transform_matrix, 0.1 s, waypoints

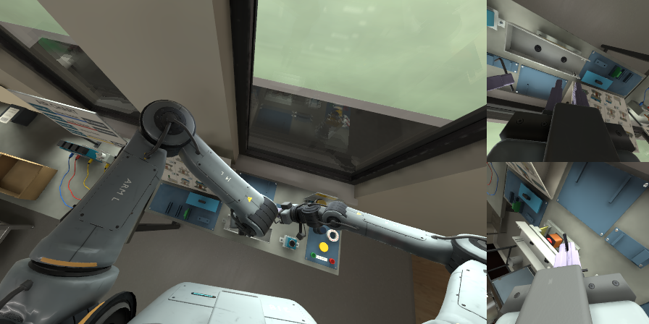R 289 -121 170, 2 59 -80, 56 -68 -48, 5. L 227 22 265, -1 15 -99, -11 98 15, 24. Base. Head 8 69. Camera 215 8 967, 36 5 -93, 14 -99 0
right matrix: 0.830 0.557 0.024 0.289 0.436 -0.676 0.595 -0.121 0.347 -0.483 -0.804 0.170; gripper: 0.005
left matrix: -0.994 -0.105 -0.013 0.227 -0.106 0.984 0.146 0.022 -0.002 0.146 -0.989 0.265; gripper: 0.024
base: 0.000 0.000 0.000
head: 0.141 1.201

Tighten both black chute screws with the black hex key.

right matrix: 0.935 0.323 0.145 0.284 0.121 -0.676 0.727 -0.096 0.333 -0.662 -0.672 0.197; gripper: 0.000
left matrix: -0.751 -0.648 -0.130 0.229 -0.660 0.736 0.148 0.020 -0.001 0.197 -0.980 0.268
base: 0.001 -0.001 0.000
head: 0.131 1.198
